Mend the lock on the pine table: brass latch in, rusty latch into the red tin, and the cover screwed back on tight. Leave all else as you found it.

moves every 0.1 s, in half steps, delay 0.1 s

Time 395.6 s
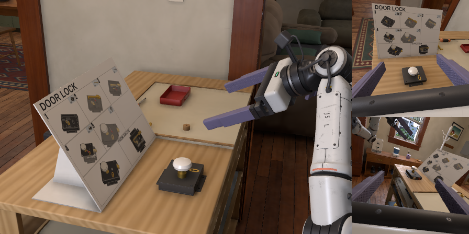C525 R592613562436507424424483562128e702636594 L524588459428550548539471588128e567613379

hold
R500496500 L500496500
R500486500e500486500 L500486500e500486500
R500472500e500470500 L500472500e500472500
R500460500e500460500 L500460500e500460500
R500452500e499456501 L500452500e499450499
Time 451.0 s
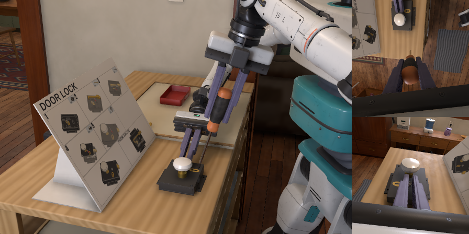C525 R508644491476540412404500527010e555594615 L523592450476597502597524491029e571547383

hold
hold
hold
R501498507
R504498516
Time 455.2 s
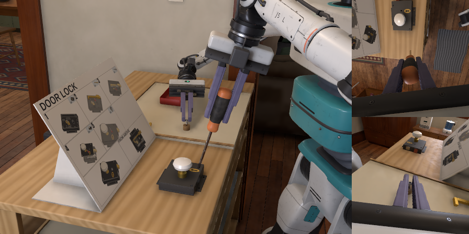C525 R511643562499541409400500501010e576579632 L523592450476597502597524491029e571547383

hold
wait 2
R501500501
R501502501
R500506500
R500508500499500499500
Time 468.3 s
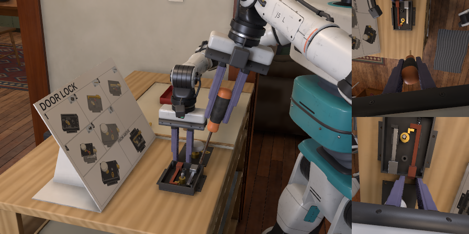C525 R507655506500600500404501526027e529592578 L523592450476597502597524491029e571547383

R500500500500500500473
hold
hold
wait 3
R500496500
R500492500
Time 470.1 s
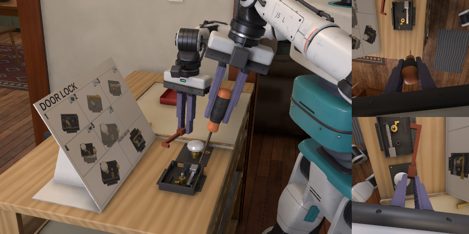C525 R509630521500600500422500562016e529577592 L523592450476597502597524491029e571547383

R513472583501568499500e537486571
R511474585501568499500
R510478586501568499500
R507480586500568500500
R504484586500568500500
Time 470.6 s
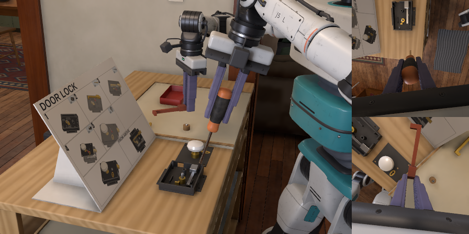C525 R512624545500600499477501597016e541573612 L523592450476597502597524491029e571547383

R501488586501566499500
R498492586501566499500
R497496588501568499500
R493500589501568501500
R491504590501568501500
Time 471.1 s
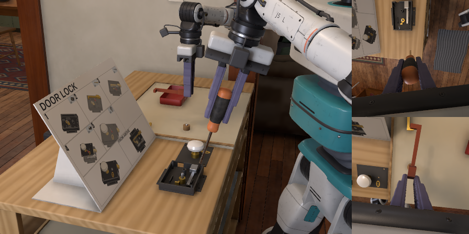C525 R511622569500600500541500591016e558567626 L523592450476597502597524491029e571547383

R489508590500568500500
R486512590500566500500
R484516592503566500500
R483520593503568500500
R480522593501568501500
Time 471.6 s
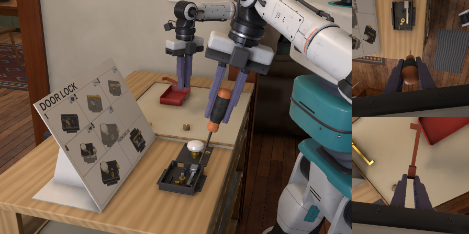C525 R507626595501600499589500546016e571562633 L523592450476597502597524491029e571547383

R477526593501566501500
R474530593501566501500
R476534592503564500500
R476536578503554500500
R477538559501542501500
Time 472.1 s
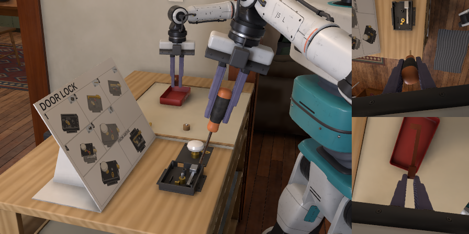C525 R500635619501600499599499487016e573561634 L523592450476597502597525491029e571547383

R484532538501526501500
R491524517503512500500
R496512504
hold
R500498500
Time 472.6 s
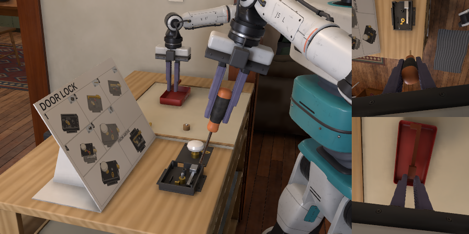C525 R498640625500600500597500474016e571563633 L523592450476597502597524491029e571547383

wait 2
R500502497
R500508497
R500518497
R500528497
R500534497
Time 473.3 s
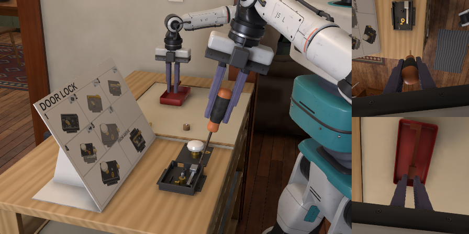C525 R498643624500600500597500474016e571564633 L523592450476597502597524491029e571547383

R499536499
R500532500
R500526500501500501500
R500514500
R500506500
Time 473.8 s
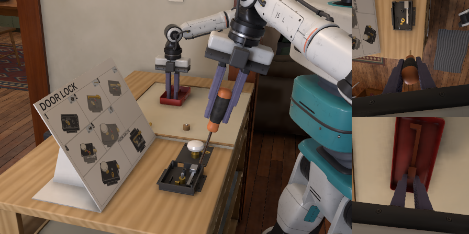C525 R498652624500600500597500474016e570566632 L523592450476597502597524491029e571547383

R500502500
hold
hold
R500502500500500500511
hold
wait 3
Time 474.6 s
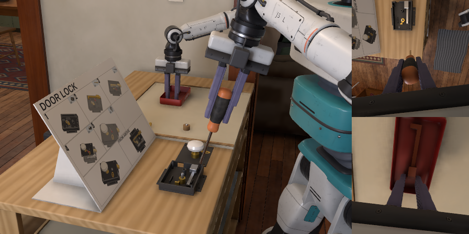C525 R497652624500600500597500474027e570566632 L523592450476597502597524491029e571547383

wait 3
R500492500
R500480500
R500460500499498501500
R499448499500494500500
R493450493500480500500
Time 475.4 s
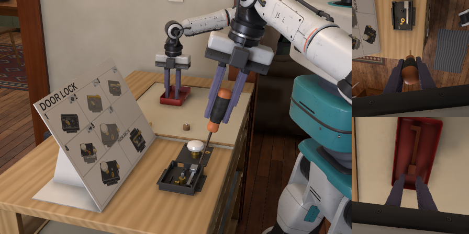C525 R497644624500600500597500477027e571564633 L523592450476597502597524491029e571547383

R487462487500466500500
R482478482500450500500
R479492476500438500500
R477498475500432500500
R475500474500430500500
